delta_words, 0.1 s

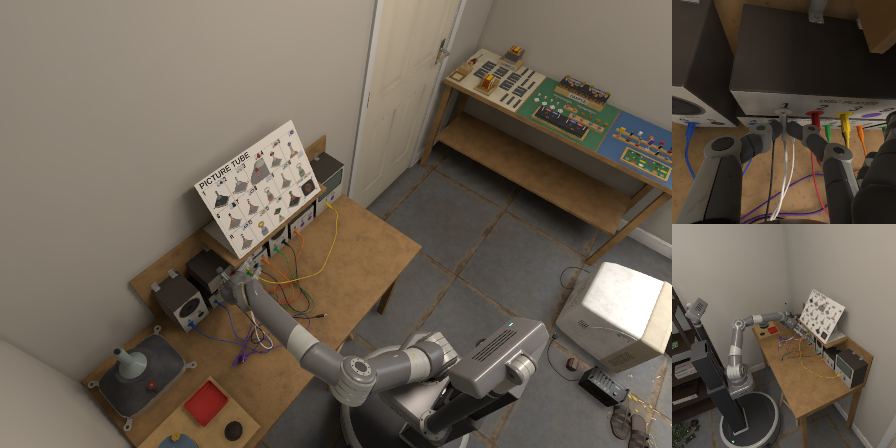R -304 1321 668, -44 75 50, 67 -10 74, 3, tips 0 -15 174, 30 126 155, 0 12 177, -30 125 157. Camera 1460, 6 81 59, 100 -7 0

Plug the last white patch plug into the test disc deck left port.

R left 5 up 2 away 6 tipaway 0 close 3t500533481i500500500m500449463r500501499
